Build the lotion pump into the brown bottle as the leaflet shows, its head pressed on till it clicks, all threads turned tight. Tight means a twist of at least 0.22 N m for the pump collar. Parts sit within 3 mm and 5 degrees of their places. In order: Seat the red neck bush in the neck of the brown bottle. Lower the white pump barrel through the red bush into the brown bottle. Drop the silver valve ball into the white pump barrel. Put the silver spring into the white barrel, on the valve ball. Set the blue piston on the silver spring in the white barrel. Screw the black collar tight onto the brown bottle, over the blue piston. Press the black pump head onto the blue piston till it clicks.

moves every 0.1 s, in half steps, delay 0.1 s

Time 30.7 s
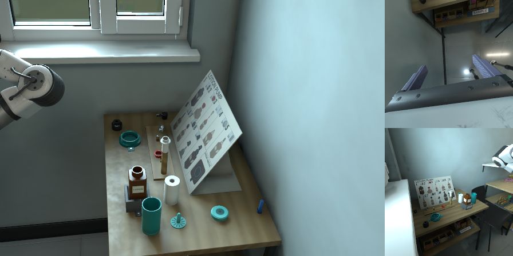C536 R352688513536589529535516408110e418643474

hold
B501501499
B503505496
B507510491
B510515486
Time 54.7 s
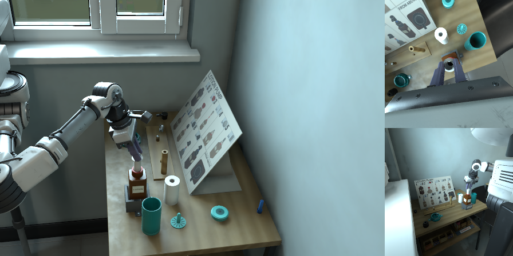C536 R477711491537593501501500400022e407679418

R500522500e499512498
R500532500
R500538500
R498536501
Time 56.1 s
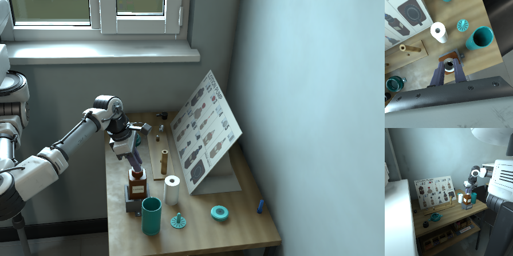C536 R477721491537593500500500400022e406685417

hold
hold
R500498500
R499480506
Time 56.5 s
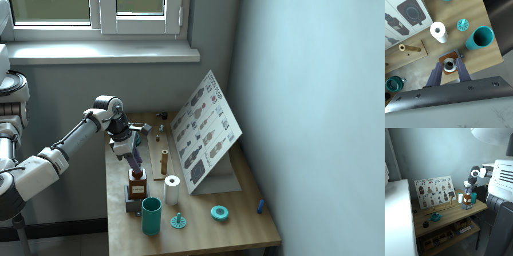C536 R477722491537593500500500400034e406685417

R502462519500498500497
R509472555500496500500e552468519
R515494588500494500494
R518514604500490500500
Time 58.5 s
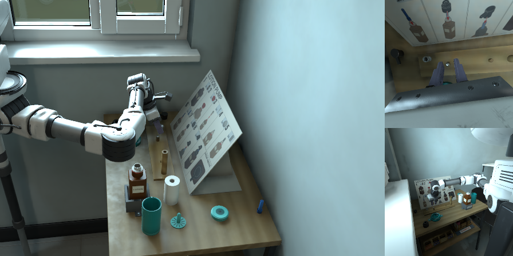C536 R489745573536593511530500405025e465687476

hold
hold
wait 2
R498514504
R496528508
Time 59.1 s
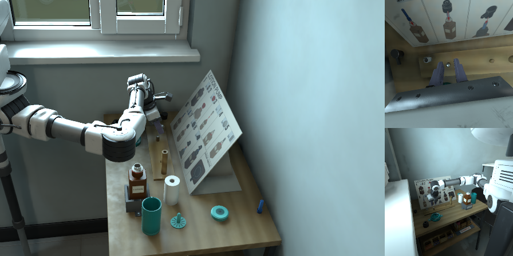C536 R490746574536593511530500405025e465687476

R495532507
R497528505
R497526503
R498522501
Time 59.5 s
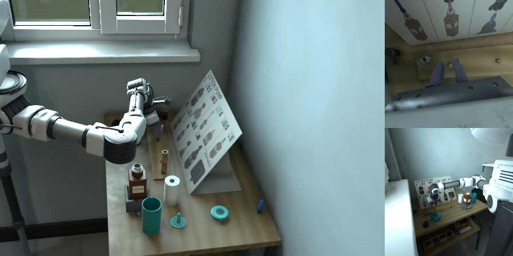C536 R489752575536593511530500405025e466691478

R500512500
hold
R500500500
R500500500500500500483
hold
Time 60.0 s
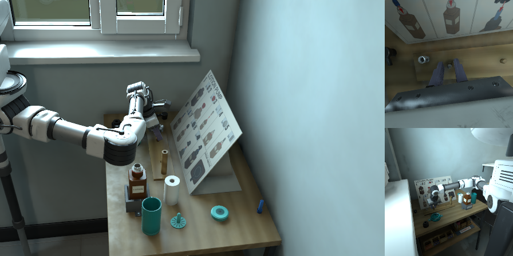C536 R489755575536593511530500405025e466693478

hold
hold
hold
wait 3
R500478500
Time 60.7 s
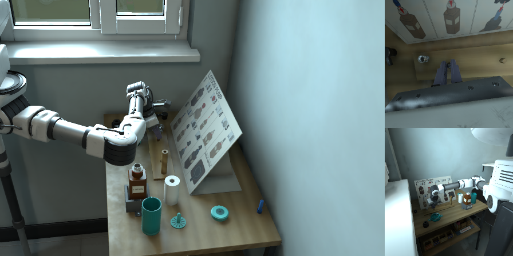C536 R489755575536593511530500405010e466692478

R501454494
R496436473500502500500
R490432446501504502500
R489436426501506502500e473462432
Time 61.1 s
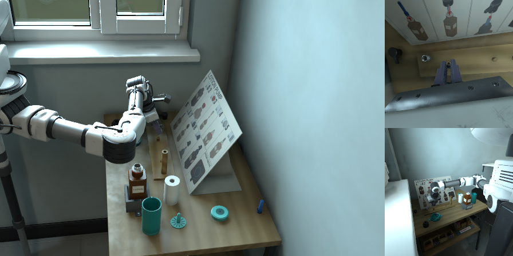C536 R488746573536593511530500404010e465688475

R487442415498508501500e466462427
R485448409498510501500e458470421
R484452407500512500500e452478423
R485452406500512500500e445478421
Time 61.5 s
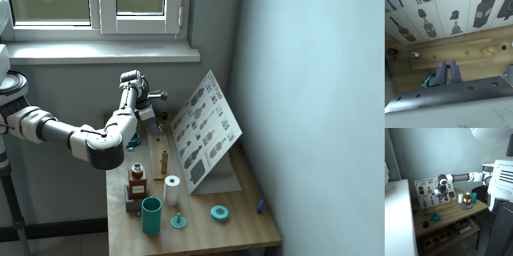C536 R485733555536593509524500403010e457681459

R485456406498512501500e441480422
R484458405498512501500e436482428
R484458405500512500500
R484460405500512500500
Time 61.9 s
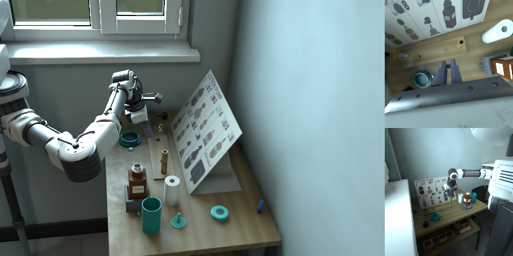C536 R482723534537593505515500401010e445677442

R483462403500512500500
R484464402500510500500
R484468402500510500500e409500445
R485474403498508501500
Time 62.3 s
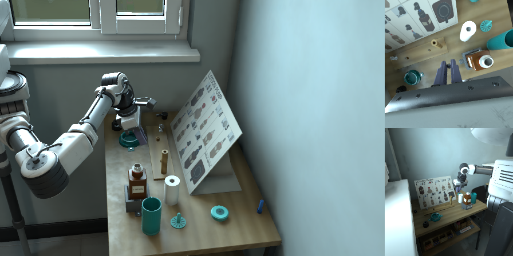C536 R478715513538593503507500400010e427677427

R485480409498508501500
R490494434
R493506459500502500500
R496508480
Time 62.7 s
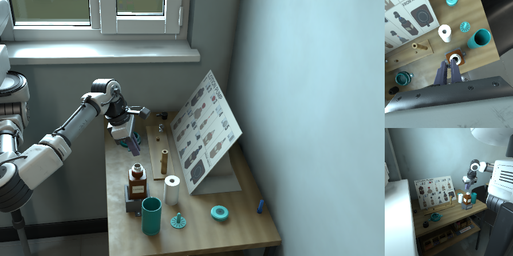C536 R475711494537593501501500400010e409680418

R500504490500502500500
R499502496
hold
hold
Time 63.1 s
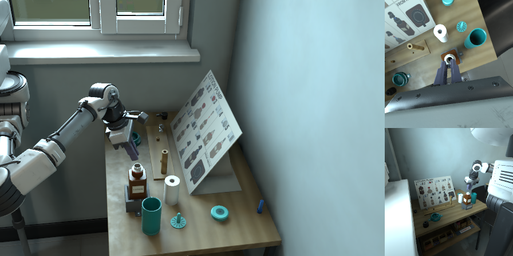C536 R475712491537593500501500400010e406682417

R502500499
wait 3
R503504500
R506508501
R508510501
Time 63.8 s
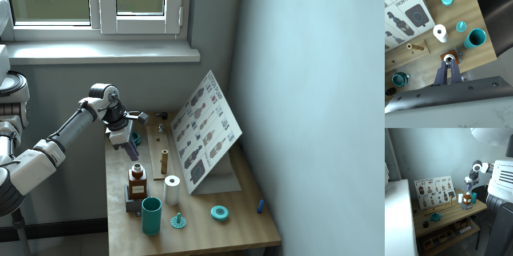C536 R475712491537593500501500400010e406682417

R508512501
R508516501
R508516501
R506516501
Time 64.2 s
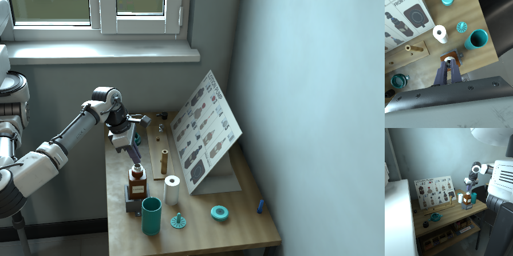C536 R477715491537593500501500400010e407683417

R504516499e498498501
R503514500e496498498
R500510500e501506502
Re499504498
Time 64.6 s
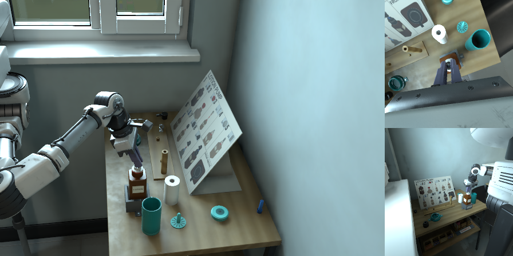C536 R478718491537593500501500400010e407684417

hold
hold
hold
R500500500500500500512
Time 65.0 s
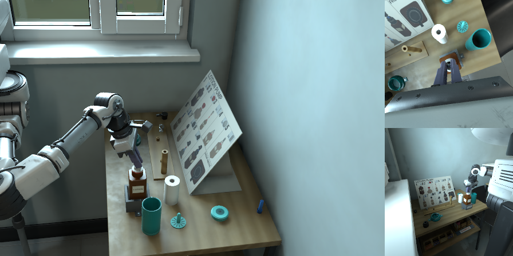C536 R478719491537593500501500400010e407684417

hold
hold
hold
hold
hold
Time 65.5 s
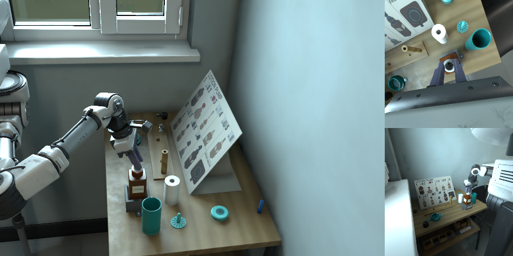C536 R478719491537593500501500400022e407684417

R501498502
R503484513500498500500
R504470530500496500500
R509480562500494500503
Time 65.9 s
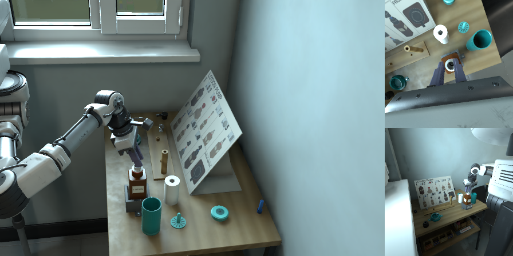C536 R478717493537593501502500400022e408684418

R514498592500490500506
R515512607500486497500e592482549
R515518609500484497508e591484557
R515520609502484499500e589494561
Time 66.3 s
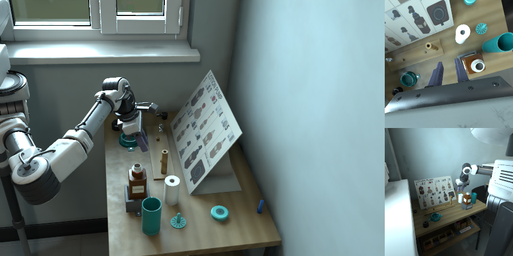C536 R481717513538592504510500400030e425679426

R516524608503482497500e583502567
R516528608502480496500e577506569
R513530608502480496500e571508571
R513530608502482496500
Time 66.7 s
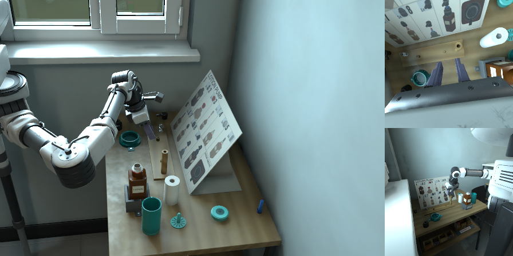C536 R484722537539592510524501403030e443679440

R515530607502480496500
R515532604503480495500
R515536604502482493500
R515538604501484494500e544512585
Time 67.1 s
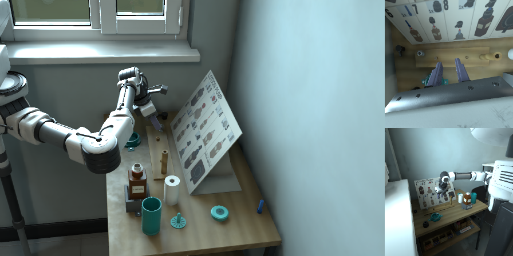C536 R488730563540590517539501408030e459683462

R515540604501484494500e538514588
R513542598502486496500e531520578
R513544588502488496500
R511540564502492496500
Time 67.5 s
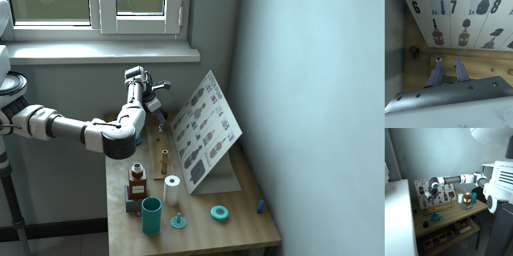C536 R490739585540589522548500412030e466686481

R505534537502494499500
R504520517
R502508506
R501502502
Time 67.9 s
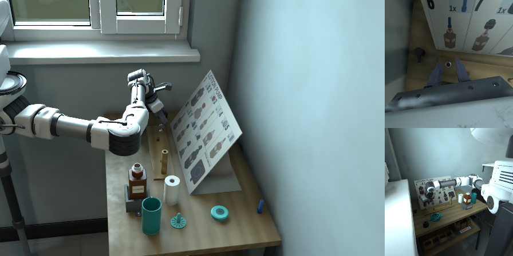C536 R491744590540589523550500414030e467689485

hold
hold
R498516504500500497500
R498530510
R498534510
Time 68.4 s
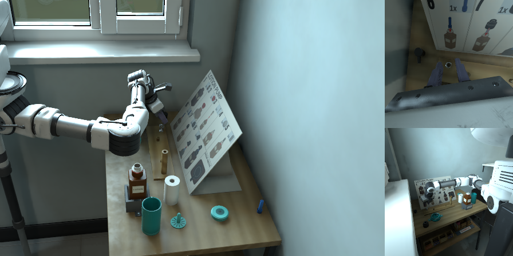C536 R491745590541588524550500414030e468690486

R499530506
R500526503
R500524500
hold
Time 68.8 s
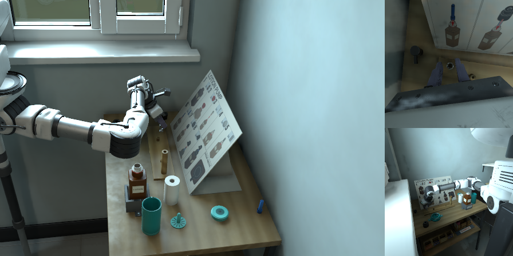C536 R491752592541588524550500414030e468694488

R500504500
hold
R500500500500500500482
hold
hold
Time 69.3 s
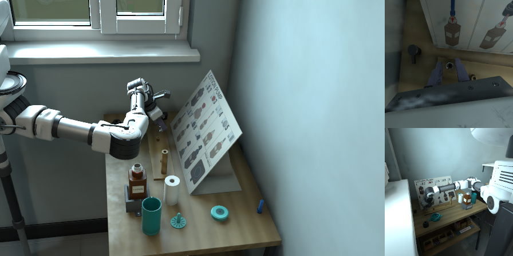C536 R491754592541588524550500414030e468695488

hold
hold
hold
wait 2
R500476500
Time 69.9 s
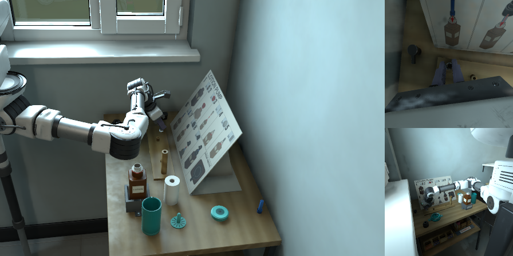C536 R491754592541588524550500414016e468695487

R498450494
R493436467500502500500
R488432438500506500500e489458442
R486438416500508503500
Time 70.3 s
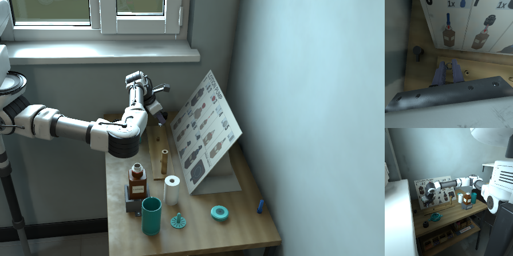C536 R490743587542588523549500413016e467691484

R484446407500510503500
R484450405498512501500
R484452402498512501500
R483456400498512501500e453472414
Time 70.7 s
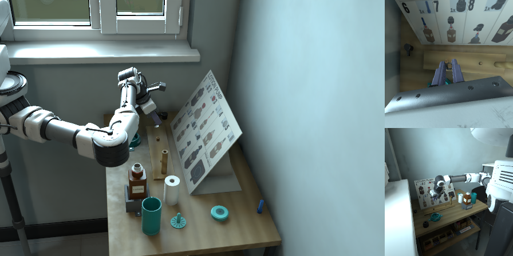C536 R486731567543588520542500409016e462684467

R482458399498512501500
R482458399500514500500
R483458397500514500500
R483460397498514501500
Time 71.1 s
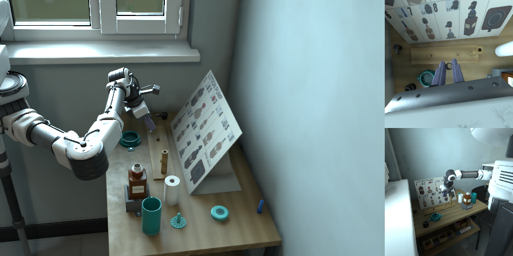C536 R483722545545588516533500406016e450679448

R483462397500514503500
R482464396500514500500e413496429
R482466396500512500500e405496431
R482466396500512500500
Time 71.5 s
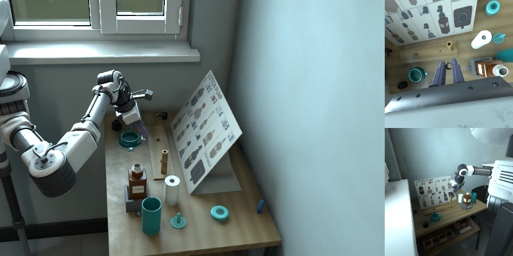C536 R479714522546588511524500403016e433678431

R483468395500512500500
R483474397500510500500
R484482405500508500500
R489494429500506500500
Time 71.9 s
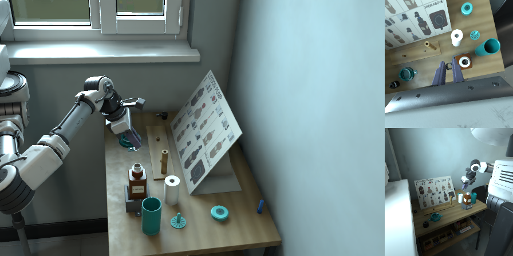C536 R475707497547588508516500401016e406683417

R493506454
R497508477e470504491
R498504488499502498500e485496497
Re497500500
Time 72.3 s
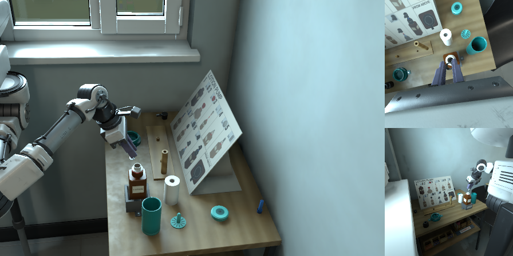C536 R474708491547588507514500401016e399685415

R499500498500500500500
R500502500
hold
hold
hold
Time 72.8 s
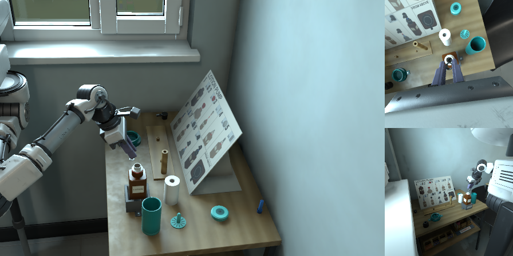C536 R473708490547588506514500401016e398685415

R503502500
R508506501
R513508503
R513510503
R513512503
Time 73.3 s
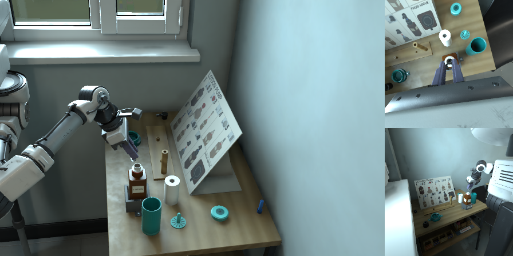C536 R475709491547588506514500401016e400686415

R511512501
R507512502
R504512502
R503510500
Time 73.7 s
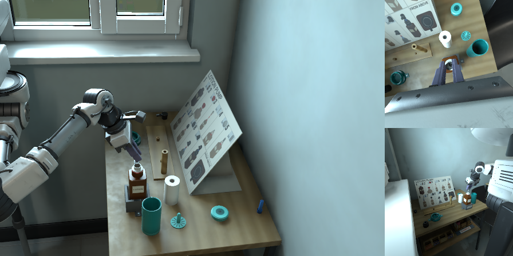C536 R477712491547588506514500401016e401687416

R500510500
R500510500
R500508500
R500508500
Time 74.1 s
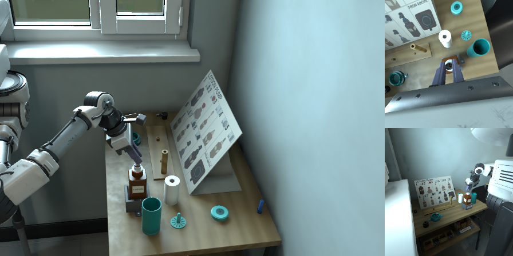C536 R478714491547588506514500401016e401688416

R500510500
R500512500
R500512500
R500514500
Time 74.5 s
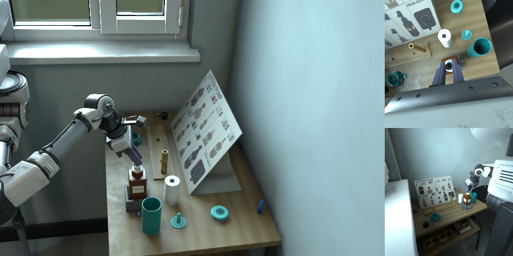C536 R478716491547588506514500401016e401690416

R500514500
hold
hold
hold
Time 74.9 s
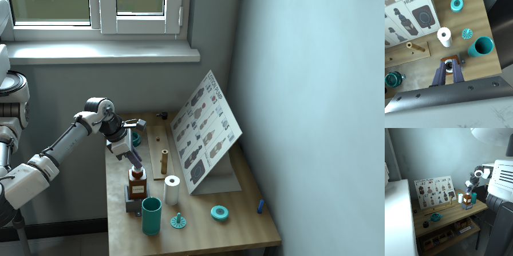C536 R478719491547588506514500401016e400691415

R500500500500500500510
hold
hold
hold
hold
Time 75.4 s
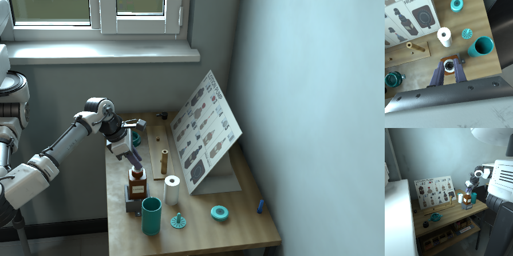C536 R478719491547588506514500401026e400691415

hold
R503490497
R509474492
R529470479500502500500e504480499
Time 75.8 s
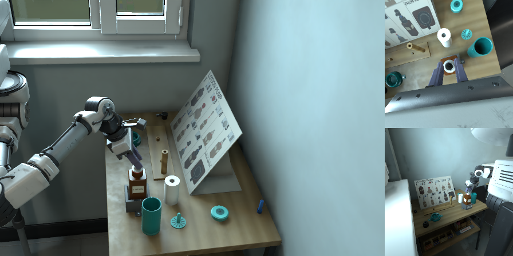C536 R478717491547588506514500401026e401691416

R558480460e508488501
R579496451499504498500e521498506
R589506451e526502507
R591510456500504497503
